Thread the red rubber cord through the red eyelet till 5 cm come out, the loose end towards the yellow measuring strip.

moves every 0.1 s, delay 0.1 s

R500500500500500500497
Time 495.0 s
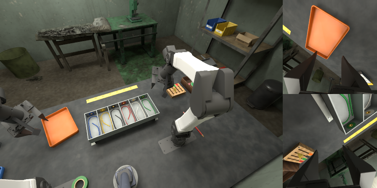C549 R524635372469588535405468498075 L380639313493593535440525424075

R498500498501497499500
R496499496501491497491
R491498490503480494500
R486496484506466489488
R481495477509452485500
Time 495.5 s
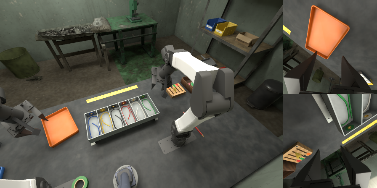C549 R523635371468588534405469492063 L380639313493593535440525424075

R477495471511440481488
R475494467513431478500
R475494465515426477488
R476496466516423478500
R477499468517422479491
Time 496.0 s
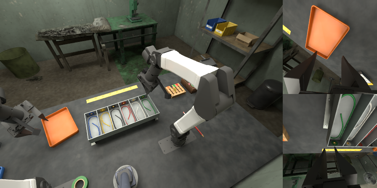C549 R509632360464591521435493424027 L380639313493593535440525424075

R477501470517422480500
R476502471518422482495
R476502471518421483500
R475503472518421484500
R475503472518420485500
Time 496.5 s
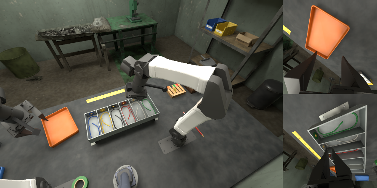C549 R497632346469595508523516404013 L380639313493593535440525424075

R474504473518420486500
R475505476517424487500
R477508479514431488500
R481511485511443489500
R486512491508457490500
